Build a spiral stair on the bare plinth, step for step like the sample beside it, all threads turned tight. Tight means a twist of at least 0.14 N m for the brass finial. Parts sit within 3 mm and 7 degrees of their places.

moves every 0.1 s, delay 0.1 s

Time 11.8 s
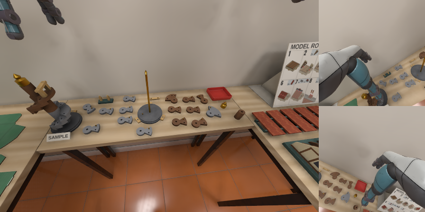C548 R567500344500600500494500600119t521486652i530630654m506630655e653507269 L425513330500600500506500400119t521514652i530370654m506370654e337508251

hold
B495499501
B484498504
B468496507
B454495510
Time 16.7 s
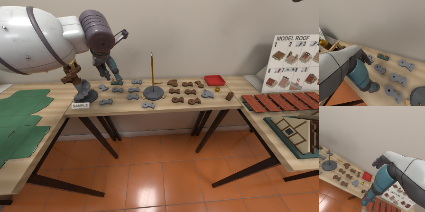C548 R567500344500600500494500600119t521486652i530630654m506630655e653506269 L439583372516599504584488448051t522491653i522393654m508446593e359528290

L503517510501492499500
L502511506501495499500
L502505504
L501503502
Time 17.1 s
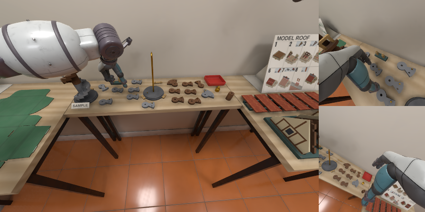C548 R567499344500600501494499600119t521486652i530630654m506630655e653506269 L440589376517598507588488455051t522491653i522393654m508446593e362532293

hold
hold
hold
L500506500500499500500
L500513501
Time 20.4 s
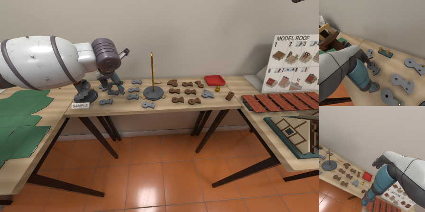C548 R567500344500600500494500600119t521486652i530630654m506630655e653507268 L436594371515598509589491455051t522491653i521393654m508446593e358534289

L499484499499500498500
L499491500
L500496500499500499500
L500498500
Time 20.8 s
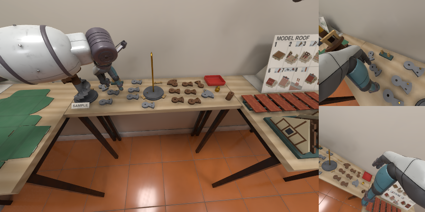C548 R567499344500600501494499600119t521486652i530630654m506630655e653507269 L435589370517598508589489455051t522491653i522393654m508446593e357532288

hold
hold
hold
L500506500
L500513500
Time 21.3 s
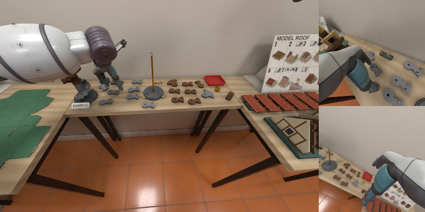C548 R567499344500600501494499600119t521486652i530630654m506630655e653507269 L435589370517598508589488455051t522491653i522393654m508446593e357532288

L500519500499500500500
L500519500
L500516500
L500510500e500501500
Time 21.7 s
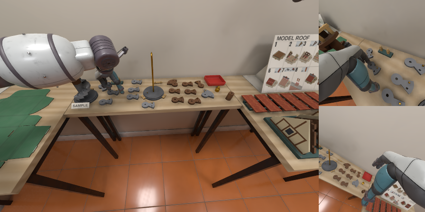C548 R567499344500600500494500600119t521486652i530630654m506630655e653506269 L435597370517598507589488455051t522491653i522393654m508446593e357536288

L500505500
hold
hold
Li500500501
hold
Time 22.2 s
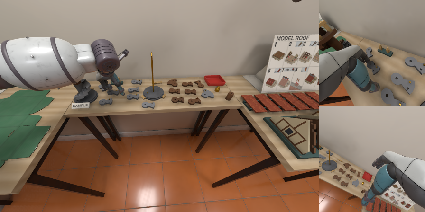C548 R567499344500600501494499600119t521486652i530630654m506630655e653507269 L435598371516598508589489455051t522491653i522394655m508446593e357535288

hold
L498503497500500500500
L496503493
L494503488i499500500
L493503486
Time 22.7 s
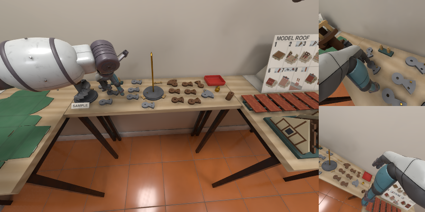C548 R567500344500600500494500600119t521486652i530630654m506630655e653507269 L434598369516598508589490455051t522491653i522394655m508446593e356535286

L494503488
L496503492i499499499
L498503496
L499502498
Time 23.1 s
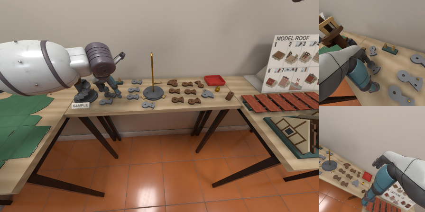C548 R567499344500600501494499600119t521486652i530630654m506630655e653507269 L432598365516598509589490455051t522491653i522393655m508446593e353536284

Li499499500
hold
Li499500500
hold
hold
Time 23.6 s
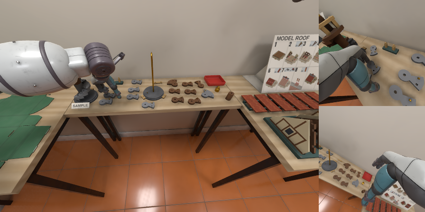C548 R567499344500600501494499600119t521486652i530630654m506630655e653507269 L432598364516598508589489455051t522491653i521393654m508446593e353536284

hold
L499495501499498501500
L498489502499496502500
L495488505498491504500e511490512
L493493507497486506500i501500500e515483517
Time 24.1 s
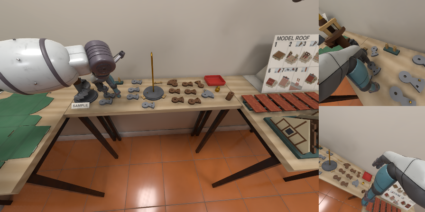C548 R567499344500600500494500600119t521486652i530630654m506630655e653506269 L431595365514599508591491459051t522491653i520393654m508446593e355534286

L492496508496483507500e522475522
L492498508495483507500e524471522
L492497508495485506500e521473518
L493498506496488505500e518477514
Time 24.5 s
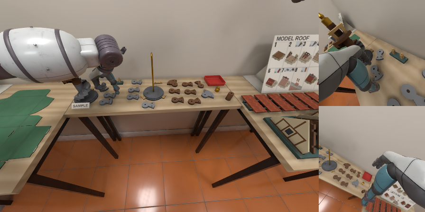C548 R567500344500600500494500600119t521486652i530630654m506630655e653507269 L427594368503600504598498482051t522491653i521393654m508446593e364523294

L495499504497492503500e513482509
L497498502498495502500e508486505
L498500501e507489504
L500500501500499501500e505490503
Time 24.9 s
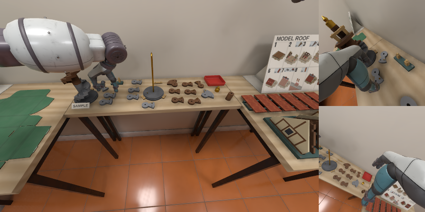C548 R567499344500600500494500600119t521486652i530630654m506630655e653506269 L425593369499600500600501493051t522491653i521393654m508446593e368517297

L500498501500499501500
hold
hold
hold
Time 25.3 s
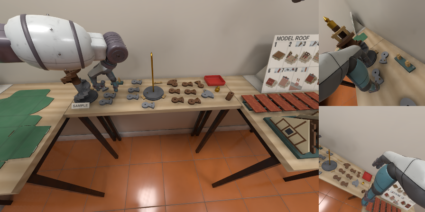C548 R567500344500600500494500600119t521486652i530630654m506630655e653507269 L425593369498600500600502494051t522491653i521393654m508446593e369515297

L500506500e501500501
L501512500e503496501
L501517501e505494503
L501518501e504498503
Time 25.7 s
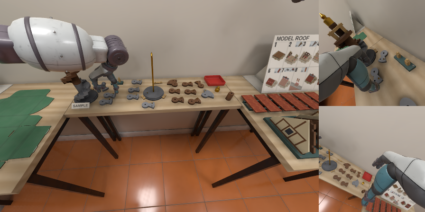C548 R567500344500600500494500600119t521486652i530630654m506630655e653507269 L425598369498600500600502494051t522491653i521393654m508446593e370514298

L500515500500500499500e501503502
L500511499
L500504500
L500503500
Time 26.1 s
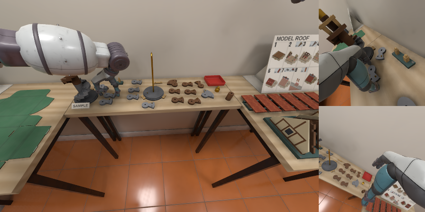C548 R567500344500600500494499600119t521486652i530630654m506630655e653507269 L426602370499600500600501494051t522491653i521393654m508446593e371516299

hold
hold
hold
Lt500496500i500505500
Lt500492500i500508500
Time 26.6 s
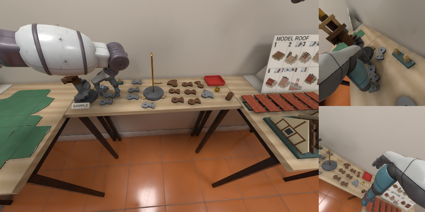C548 R567500344500600501494499600119t521486652i530630654m506630655e653507269 L425602370500600500600500494050t521491653i521394654m508446593e370516298

Lt500489500i500506500
Lt500489500i500505500
Lt500495500i500505500
Lt500499500i500503500m500500499
Lt501495500i501506500m500500496
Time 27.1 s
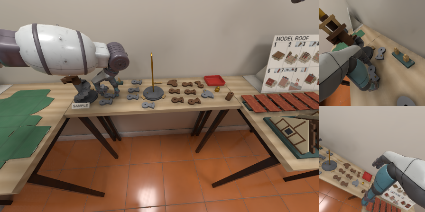C548 R567500344500600501494499600119t521486652i530630654m506630655e653507269 L426602370500600500600500494043t521486653i521401654m508446593e370516298

hold
Lt501493500m500500496
Li500505500m500500496
hold
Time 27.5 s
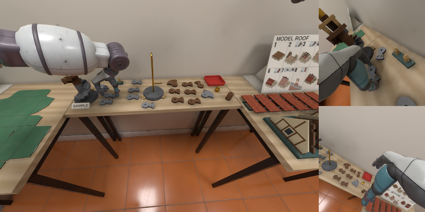C548 R567500344500600501494499600119t521486652i530630654m506630655e653507269 L425602370499600500600501494043t521487653i522401654m508446588e370516299

Lm500500496
hold
Lt501492500m500500496
hold
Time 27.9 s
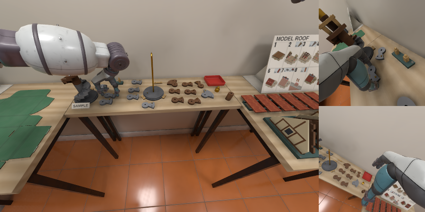C548 R567500344500600501494499600119t521486652i530630654m506630655e653507269 L425602370499600500600501493042t521486653i521402655m508446584e370516299

L500499500500501501500m500499497
L500490500500502500500
L501484499500506500500
L502483498500511500500
